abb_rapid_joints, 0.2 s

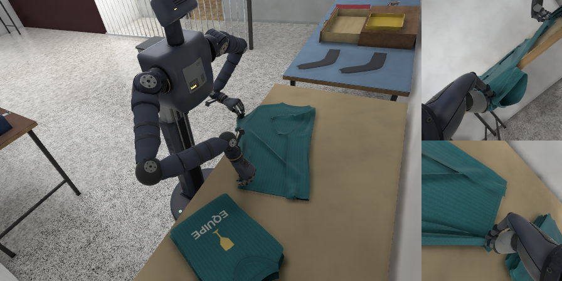R joints 55 47 -85 117 41 -75 69, 422 -146 54, -30 -3 -95, 95 11 -30, 0, tips 16 38 126, 22 52 126, 8 51 126, -12 47 122, -28 49 109. L joints -23 65 -88 104 -98 -91 139, 121 301 -17, 61 -6 -79, -78 8 -62, 0, tips 6 -51 119, 21 -47 124, 4 -60 131, -11 -42 119, -28 -49 109. Torso joints 754. Base. Camera 859 -744 942, -53 54 -66, 79 59 -15
T_ROB_R: MoveAbsJ [55.5,46.6,-85.1,117.4,41.2,-75.2,68.6], vmax, fine, tool0;
T_ROB_R: g_MoveTo 0.0;
T_ROB_R: Set_thumb [15.7,38.0,125.5];
T_ROB_R: Set_index [21.5,51.6,126.1];
T_ROB_R: Set_middle [7.8,51.4,125.8];
T_ROB_R: Set_ring [-12.4,47.3,121.7];
T_ROB_R: Set_little [-28.1,49.0,109.4];
T_ROB_L: MoveAbsJ [-22.7,65.0,-88.2,104.3,-98.4,-90.9,138.7], vmax, fine, tool0;
T_ROB_L: g_MoveTo 0.0;
T_ROB_L: Set_thumb [6.0,-51.5,119.4];
T_ROB_L: Set_index [21.1,-46.5,124.3];
T_ROB_L: Set_middle [3.6,-59.7,130.7];
T_ROB_L: Set_ring [-10.9,-42.2,119.4];
T_ROB_L: Set_little [-28.0,-48.9,109.4];
Set_torso [753.9];
Set_base [0.0,0.0,0.0];

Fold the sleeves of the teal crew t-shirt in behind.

T_ROB_R: Set_thumb [22.0,85.6,96.6];
T_ROB_R: Set_index [18.0,25.1,111.9];
T_ROB_R: Set_middle [4.7,37.5,118.5];
T_ROB_R: Set_ring [-12.4,47.5,121.7];
T_ROB_R: Set_little [-27.9,49.3,109.3];
T_ROB_L: MoveAbsJ [-23.1,67.4,-88.5,108.1,-98.4,-90.3,137.3], vmax, fine, tool0;
T_ROB_L: g_MoveTo 0.3;
T_ROB_L: Set_thumb [20.2,-81.3,99.5];
T_ROB_L: Set_index [18.1,-23.9,111.5];
T_ROB_L: Set_middle [5.3,-33.2,116.6];
T_ROB_L: Set_ring [-10.9,-42.1,119.3];
T_ROB_L: Set_little [-27.5,-49.7,109.4];
Set_base [-0.1,0.0,0.0];
